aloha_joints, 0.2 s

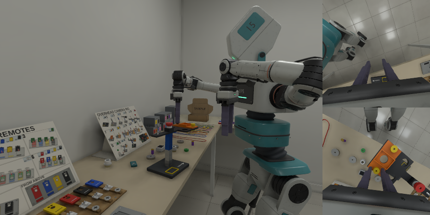R joints 101 33 -87 97 -80 95 -103, 464 -125 219, 2 4 -100, 21 98 4, 34. L joints 112 59 -88 129 -68 99 -149, 321 221 238, -1 0 -100, 66 75 0, 45. Torso joints 354. Base. Camera 658 953 429, -9 -99 -12, -100 9 0
[1.951, 1.029, -1.537, 2.256, -1.183, 1.723, -2.606, 0.35, 1.769, 0.584, -1.519, 1.695, -1.388, 1.663, -1.803, 0.27, 0.354, 0.000, 0.000, 0.000]

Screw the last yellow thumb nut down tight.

[1.950, 1.029, -1.538, 2.257, -1.185, 1.722, -2.606, 0.35, 1.780, 0.580, -1.534, 1.695, -1.384, 1.658, -1.531, 0.00, 0.354, 0.000, 0.000, 0.000]
